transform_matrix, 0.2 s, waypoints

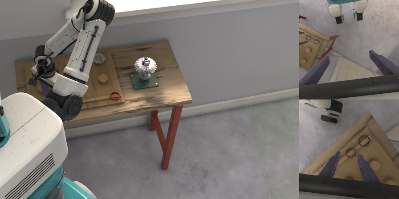R 286 -368 85, -1 0 -100, 100 5 -1, 56. L 371 -37 394, 0 0 -100, 0 100 0, 128. Camera -546 211 1403, 32 -51 -80, -79 -61 7
right matrix: -0.052 0.999 -0.013 0.286 0.999 0.052 -0.002 -0.368 -0.002 -0.013 -1.000 0.085; gripper: 0.056
left matrix: -1.000 -0.001 0.002 0.371 -0.001 1.000 0.000 -0.037 -0.002 0.000 -1.000 0.394; gripper: 0.128

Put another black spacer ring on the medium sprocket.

right matrix: -0.051 0.999 -0.002 0.287 0.999 0.051 0.002 -0.367 0.002 -0.002 -1.000 0.074
left matrix: -1.000 -0.001 0.001 0.371 -0.001 1.000 0.000 -0.037 -0.001 0.000 -1.000 0.394
